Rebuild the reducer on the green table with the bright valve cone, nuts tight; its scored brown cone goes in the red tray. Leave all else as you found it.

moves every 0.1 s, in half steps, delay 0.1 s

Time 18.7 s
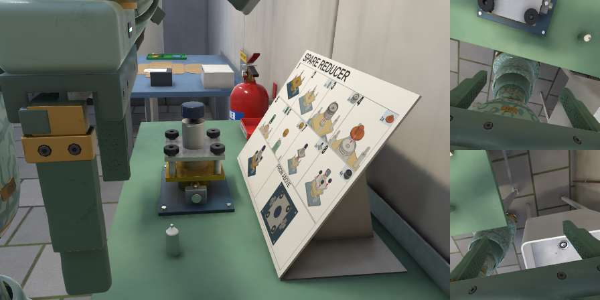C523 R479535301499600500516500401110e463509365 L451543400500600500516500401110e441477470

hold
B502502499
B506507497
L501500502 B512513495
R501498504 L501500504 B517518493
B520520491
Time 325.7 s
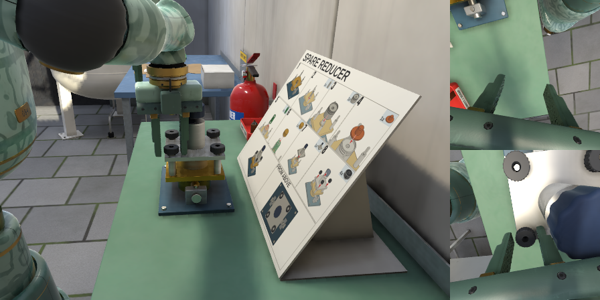C523 R474568406500600500593500536036e466505335 L455549468500600500406500533060e418487529

R500498500501378502500
R500498500501380502500
R500498500500380500500
R500498500500378500500
R500498500501378502500
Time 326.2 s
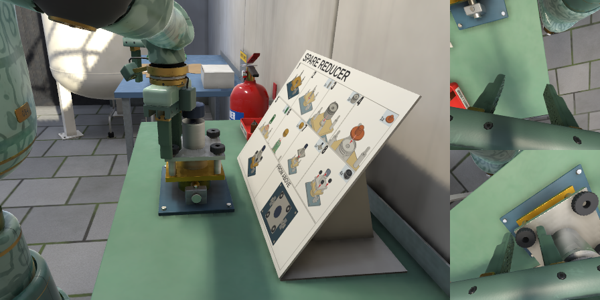C523 R474568406500600500511500599036e468496336 L455549468500600500406500533060e418487529

R500498500501380502500
R500500500501380502500
R498500501500378500500
R500498500502378499500
R500498500501380502500
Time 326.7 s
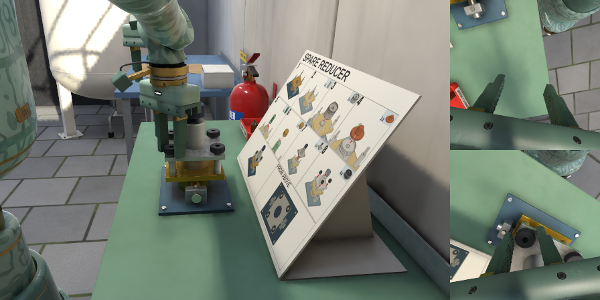C523 R474568407500600500417500555036e470488338 L455549468500600500406500533060e418487529

R500498500501380502500
R500498500500378500500
R498498501500378500500
R498498501500378500500
R500500500501380502500
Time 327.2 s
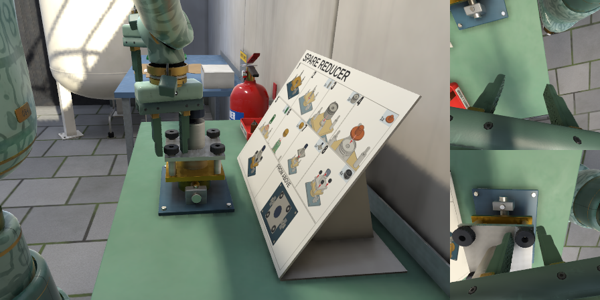C523 R474568407500600500408500462036e470482341 L455549468500600500406500533060e418487529

R500500500501380502500
R500498500500380500500
R499498498500378500500
R500498500498378501500
R500500500498378501500
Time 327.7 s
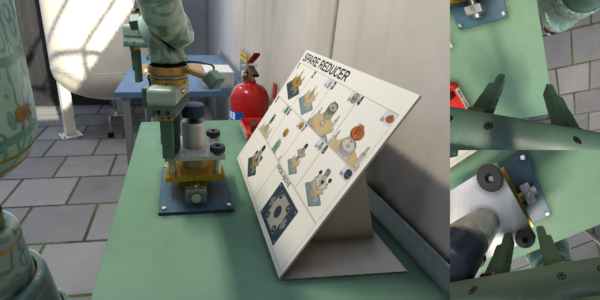C523 R475568406500600500502500400036e470476343 L455549468500600500406500533060e418487529

R498498501500378500500
R499498498500388500500
R498498501500428500500
R500500500500472500500
hold
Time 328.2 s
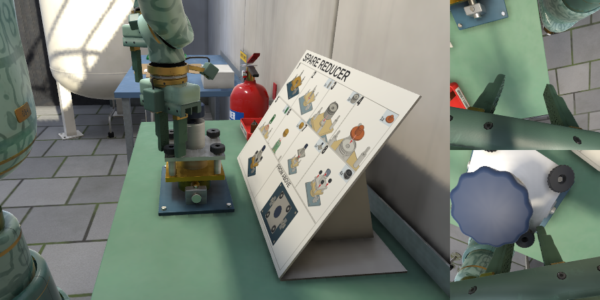C523 R474568407500600500577500437036e470473346 L455549468500600500406500533060e418487529

R499500498500500500500
R499498498500500500464
hold
hold
hold
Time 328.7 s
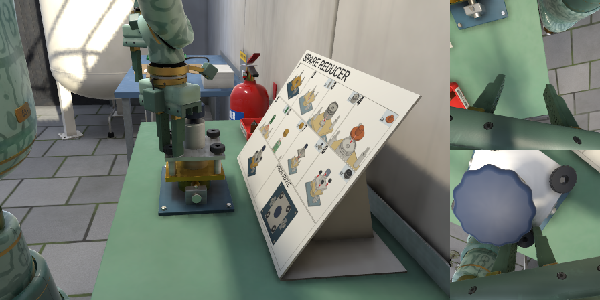C523 R474568406500600500578500437025e470473346 L455549468500600500406500533060e418487529

R500500500500508500500
R500500500500550500500
R500500500500596500500
R500500500500620500500
R500500500500624500500
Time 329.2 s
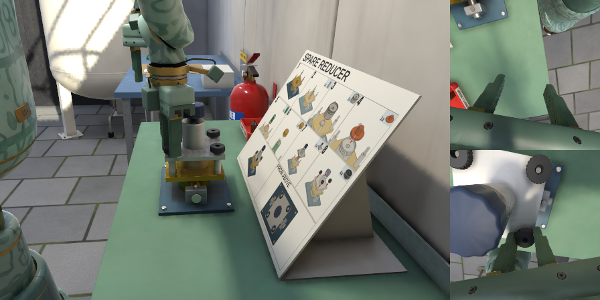C523 R474568406500600500542500409025e470474345 L455549468500600500406500533060e418487529

R500500500500626500500
R500500500500626500500
R500500500499626498500
R500500500499624498500
R500500500500624500500e500528483
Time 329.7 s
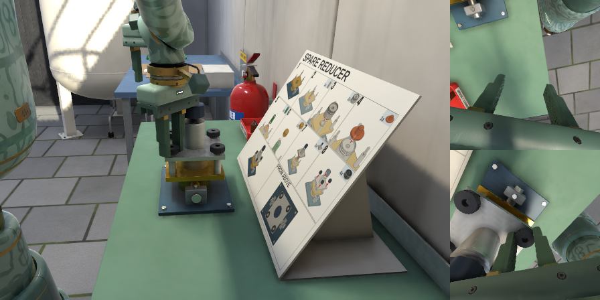C523 R474568406500600500437500423025e470478343 L455548468500600500406500533060e418487529

R500500500500626500500
R500500500500626500500
R500500500500626500500
R500500500499624498500
R500500500499624498500
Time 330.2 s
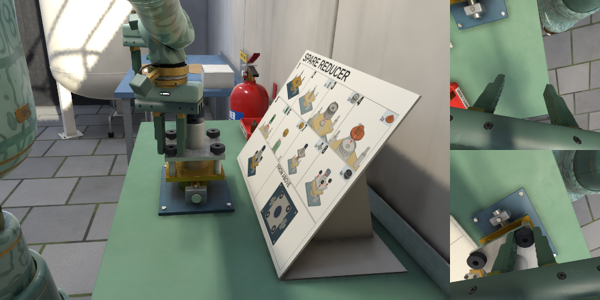C523 R474568407499600500403499524025e470485340 L455548468500600500406500533060e418488529

R499500498499626498500
R499500498499626498500
R499500498499624498500
R499500498499626498500
R499500498499628498500
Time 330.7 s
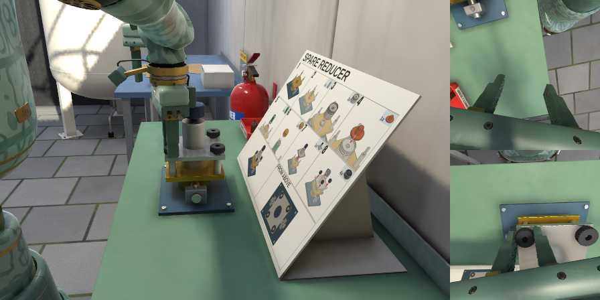C523 R474568407500600500477500597026e469492337 L455549468500600500406500533060e418488529

R499500498500628500500
R499500498500628500500
R499502498500628500500
R497502499497626499500
R497502499498620501500
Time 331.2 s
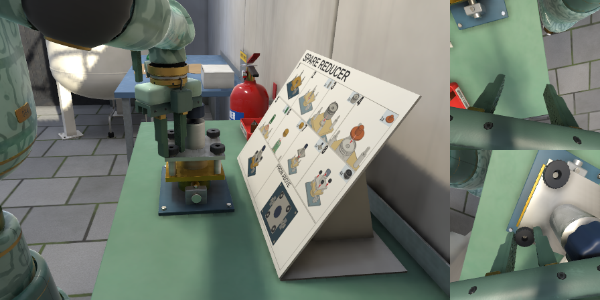C523 R475568407500600500578500562026e467500335 L455549468500600500406500533060e418488529

R496502500500576500500
R497502499500534500500
hold
hold
R498502501500500500510
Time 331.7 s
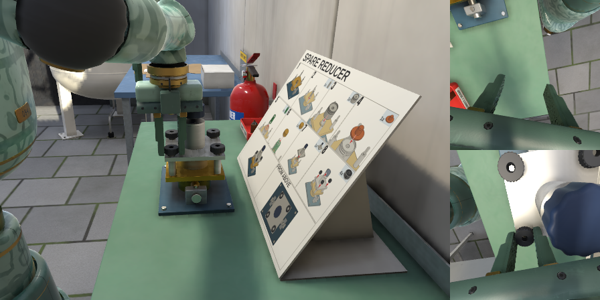C523 R475568406500600500598500521026e466505335 L455549468500600500406500533060e418488529

R498502501500500500509
hold
R498498501
R498494501500498500500
R497472499500494500500
R497446492500488500500
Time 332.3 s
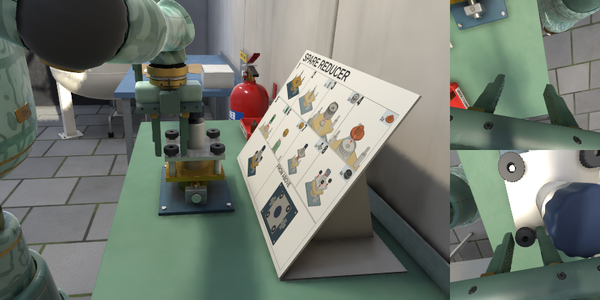C523 R475568406500600500598500521035e466505335 L455549468500600500406500533060e418488529

R495430468500474500500
R493430441500460500500
R490450421501436502500
R488472411501414502500
R487484407499402503500
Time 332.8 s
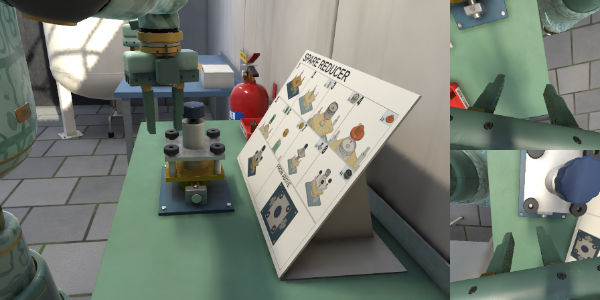C523 R473553396501600500587499549035e467493324 L455549468500600500406500533060e418488529

R487486407498402501525
R486488409500402500500
R487488411501404502500
R490488421499414503500
R491490435498430501500
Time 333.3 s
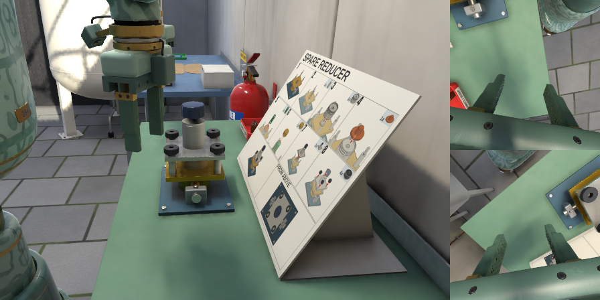C523 R470550372501600501519499598060e458483301 L455549468500600500406500533060e417488529

R495494463500458500500
R497498486
hold
hold
hold
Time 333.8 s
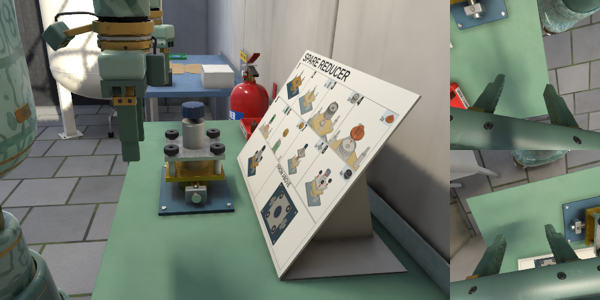C523 R469548363500600501485499599060e453480293 L455549468500600500406500533060e418488529

hold
hold
hold
hold
hold
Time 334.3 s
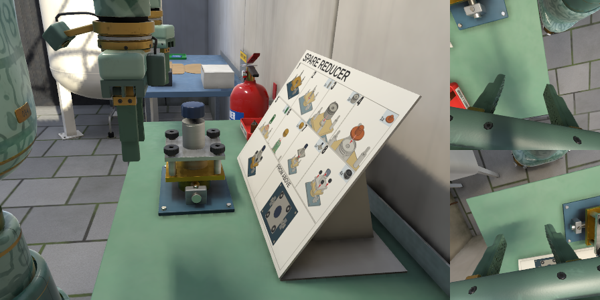C523 R469548363500600500486500599060e453480294 L455549468500600500406500533060e418488529

hold
hold
hold
hold
hold
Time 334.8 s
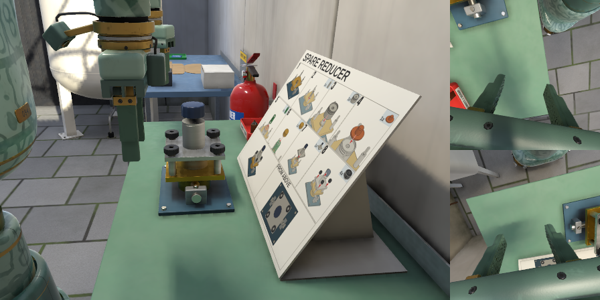C523 R469548363500600500486500599060e453480294 L455549468500600500406500533060e418488529

done
